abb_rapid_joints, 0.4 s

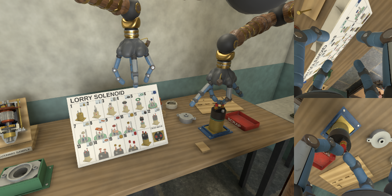R joints 26 83 -113 131 -111 78 -71, 406 -9 178, 0 0 -100, 100 -1 0, 6, tips 0 -12 163, 146 0 158, 0 13 163, -146 0 158. L joints 78 98 -99 129 -90 78 -49, 505 384 319, 0 0 -100, -17 -99 0, 83, tips 0 51 179, 52 0 179, 0 -51 178, -52 0 179. Torso joints 456. Base. Camera -191 553 569, 86 -28 -43, -32 -95 -3
T_ROB_R: MoveAbsJ [26.1,83.2,-113.0,131.1,-110.6,77.8,-71.1], vmax, fine, tool0;
T_ROB_R: g_MoveTo 5.7;
T_ROB_R: Set_thumb [0.0,-12.0,162.7];
T_ROB_R: Set_index [145.8,0.1,157.6];
T_ROB_R: Set_middle [0.0,13.4,163.2];
T_ROB_R: Set_ring [-145.9,0.0,157.8];
T_ROB_L: MoveAbsJ [78.3,97.7,-98.9,129.4,-89.8,78.3,-49.1], vmax, fine, tool0;
T_ROB_L: g_MoveTo 83.1;
T_ROB_L: Set_thumb [0.0,51.4,179.2];
T_ROB_L: Set_index [51.7,0.2,178.8];
T_ROB_L: Set_middle [0.2,-51.3,178.4];
T_ROB_L: Set_ring [-51.6,0.3,179.0];
Set_torso [456.2];
Set_base [0.0,0.0,0.0];

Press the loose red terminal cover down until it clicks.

T_ROB_R: MoveAbsJ [26.0,82.6,-113.9,130.5,-111.6,77.2,-71.2], vmax, fine, tool0;
T_ROB_R: g_MoveTo 0.3;
T_ROB_R: Set_thumb [0.0,-8.1,161.7];
T_ROB_R: Set_index [145.5,0.1,157.7];
T_ROB_R: Set_middle [0.0,8.2,160.8];
T_ROB_R: Set_ring [-146.3,0.0,157.6];
T_ROB_L: g_MoveTo 83.3;
T_ROB_L: Set_index [51.2,0.2,178.7];
T_ROB_L: Set_middle [0.2,-51.1,178.4];
T_ROB_L: Set_ring [-51.7,0.3,178.9];
Set_base [0.1,-0.1,0.0];
